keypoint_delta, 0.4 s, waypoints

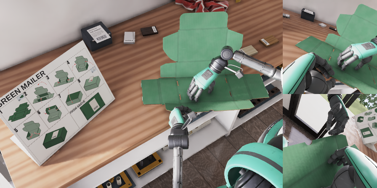R 262 1058 831, -1 100 0, -83 -1 -55, 67, tips 14 2 124, 20 80 125, 4 88 125, -13 90 121, -27 92 108. L 195 1025 713, 67 53 51, 62 -3 -78, 7, tips 15 -38 123, 21 -59 125, 4 -59 124, -13 -57 122, -28 -59 110. Base. Camera 1924, -1 78 62, 100 1 0

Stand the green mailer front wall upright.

R499510498506500503499501498t501505500i501509500m500500501r500500500l500499500 L508477478490530483459512528t500515501i500487501m500488501r500485500l501486500
